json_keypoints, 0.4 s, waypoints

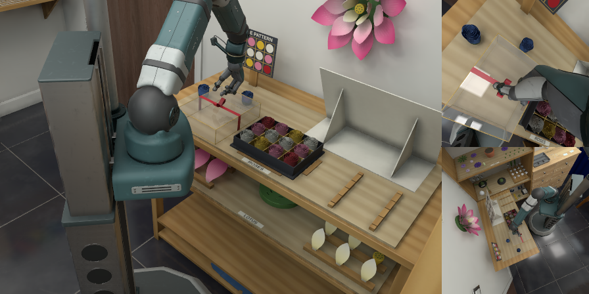R 306 462 128, -52 -31 -80, 69 40 -60, 0, tips 60 42 117, 20 43 118, 5 33 87. Base. Camera 67 -822 859, 15 79 -59, 99 -15 5
{"arm": {"points": [368.3, 499.1, 223.7, 298.8, 458.5, 134.1, 312.6, 466.5, 122.0], "thumb": [59.6, 42.0, 116.6], "index": [20.2, 43.1, 117.9], "middle": [5.5, 33.0, 86.8]}, "base": [0.0, 0.0, 0.000]}

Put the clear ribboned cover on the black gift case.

{"arm": {"points": [368.9, 497.5, 206.9, 299.7, 456.7, 117.2, 313.5, 464.6, 105.1], "thumb": [61.0, 40.2, 115.9], "index": [20.2, 43.6, 117.8], "middle": [5.5, 33.1, 86.3]}}
